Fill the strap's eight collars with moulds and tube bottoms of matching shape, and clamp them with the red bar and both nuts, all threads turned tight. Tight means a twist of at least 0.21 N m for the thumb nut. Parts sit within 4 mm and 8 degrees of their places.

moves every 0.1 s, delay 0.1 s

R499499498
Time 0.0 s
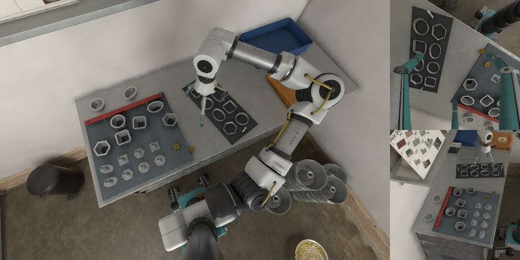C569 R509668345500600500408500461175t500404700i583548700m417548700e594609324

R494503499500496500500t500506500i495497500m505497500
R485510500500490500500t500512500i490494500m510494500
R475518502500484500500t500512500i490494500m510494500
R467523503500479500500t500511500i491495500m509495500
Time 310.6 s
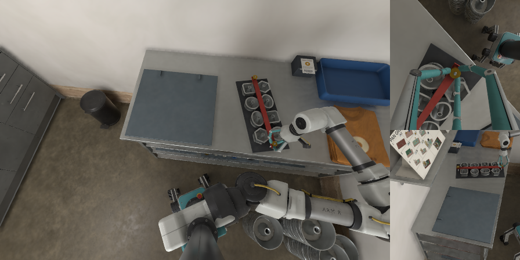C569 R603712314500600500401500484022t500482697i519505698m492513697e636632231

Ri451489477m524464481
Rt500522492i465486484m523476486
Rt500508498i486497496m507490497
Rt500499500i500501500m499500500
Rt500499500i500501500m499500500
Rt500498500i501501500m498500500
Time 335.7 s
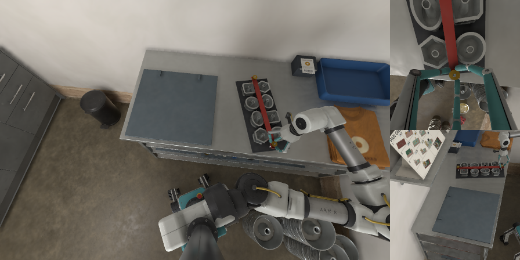C569 R603712314500600500586500450027t500480697i517497697m484516698e638641231

R499484498t500487501i513515501m489502501
R499472499t500485501i518519501m487503501e501500501
R499463499t500490502i513515502m490501501e501499503
R499456500t500496501i504507501
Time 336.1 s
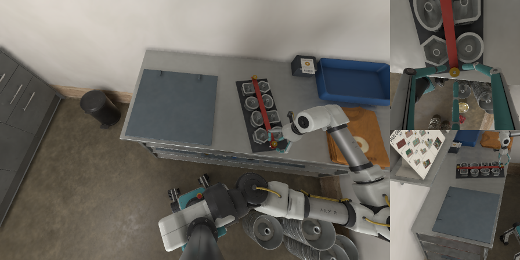C569 R603707314501600500586500450055t500466698i532514698m472519699e638641231

R499452500i498501501e499484504
R499451500m499500500e497476504
R499451499i499500500e496474503
R499455499e494471500
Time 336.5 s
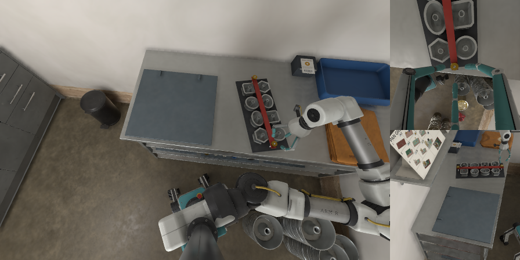C569 R603693314500600500586500450059t500464699i532518699m469518699e637637233

R499461499e494473500
R499471500
R498482500
R499491500
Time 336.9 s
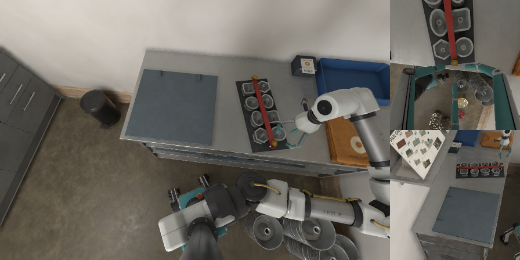C569 R604681314501600500586500450059t500464699i532518699m469518699e636629233

hold
hold
hold
hold
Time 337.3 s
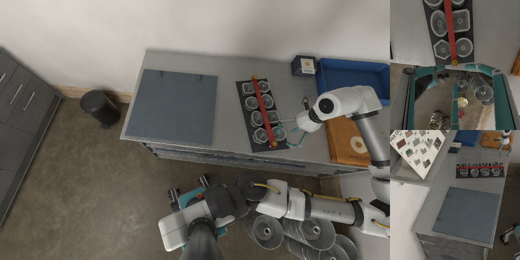C569 R603680314500600500586500450059t500464699i532518699m469518699e636628233

hold
hold
hold
hold
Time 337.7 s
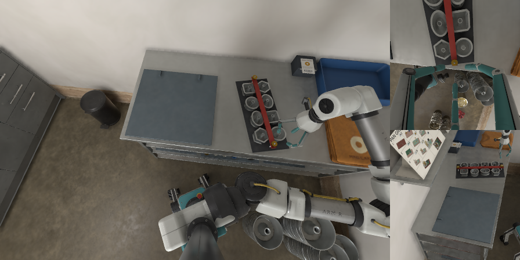C569 R603680314500600500586500450059t500464699i532518699m469518699e636628233

hold
hold
hold
hold
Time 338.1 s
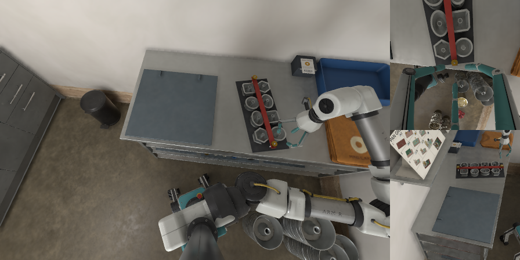C569 R603680314500600500586500450059t500464699i532518699m469518699e636628233

done
